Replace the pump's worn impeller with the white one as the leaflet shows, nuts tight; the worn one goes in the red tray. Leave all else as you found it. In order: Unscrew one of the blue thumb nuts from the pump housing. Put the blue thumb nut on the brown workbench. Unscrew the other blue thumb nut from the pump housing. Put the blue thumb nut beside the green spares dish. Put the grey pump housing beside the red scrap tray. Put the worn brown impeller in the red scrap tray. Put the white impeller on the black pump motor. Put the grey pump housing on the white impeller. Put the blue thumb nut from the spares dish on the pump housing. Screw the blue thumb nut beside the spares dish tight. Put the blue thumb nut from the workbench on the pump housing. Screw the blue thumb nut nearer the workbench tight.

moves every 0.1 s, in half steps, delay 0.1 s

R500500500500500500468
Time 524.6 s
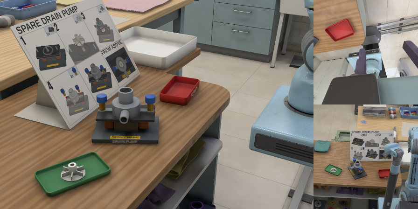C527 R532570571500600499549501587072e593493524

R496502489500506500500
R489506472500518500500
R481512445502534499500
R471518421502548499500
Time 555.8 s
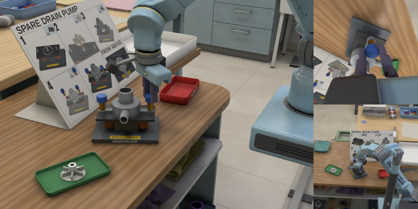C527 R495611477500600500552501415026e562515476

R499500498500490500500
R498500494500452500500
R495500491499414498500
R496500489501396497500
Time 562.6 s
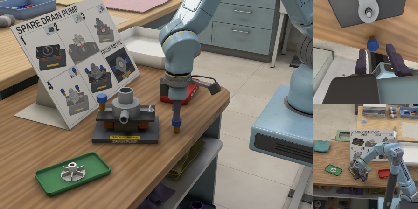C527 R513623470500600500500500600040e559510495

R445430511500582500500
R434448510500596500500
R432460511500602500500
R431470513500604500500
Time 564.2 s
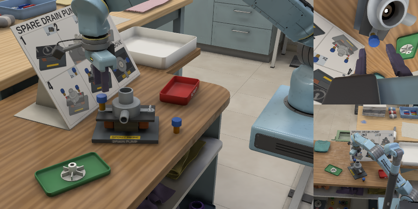C527 R463603479500600501548501412040e542531480

hold
hold
R501512497
R503522495
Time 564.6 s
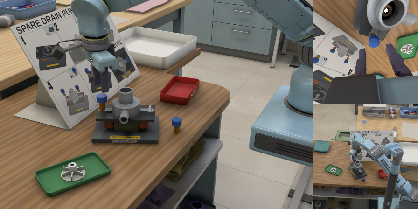C527 R463603479500600500548500412040e542532480

R502532493
R503536495
R503528497
R503516495500500500460
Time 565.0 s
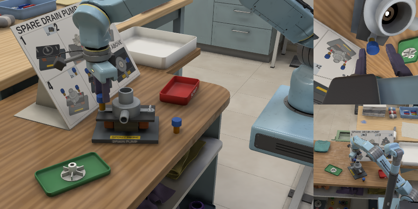C527 R464610478500600501548500412040e541533479

hold
hold
R501502497
hold
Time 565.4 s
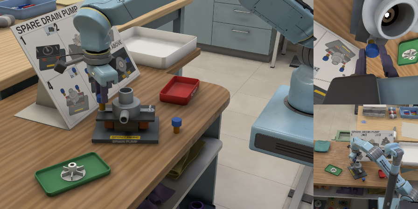C527 R464612478500600501548501412026e541534478

hold
R499502498500492500500
R496502495500456500500
R493502492499418498500
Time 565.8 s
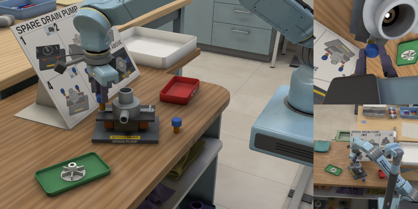C527 R464612477500600501554501416025e541534478

R494502489499398498500
R496502489499394498500
R498504486499396498500
R500504485501396497500
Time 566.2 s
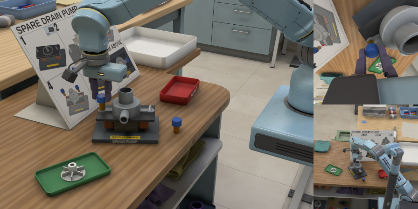C527 R462612476499600500594501466025e539533484

R502504487501396497500
R504504486501394497500
R507504487501396496500
R507504489501394496500
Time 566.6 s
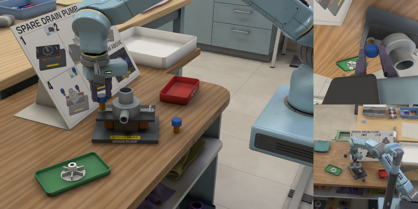C527 R462611474498600500591501542025e538532489

R510504491501394497500
R510504493501394497500
R511504494501394497500
R511504496501394497500
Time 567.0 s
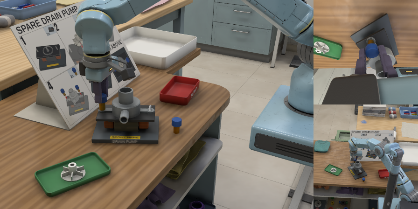C527 R464611472499600499524501597025e537531495

R513504500501394497500
R511504501501396497500
R509504503502396499500
R508504506502394499500
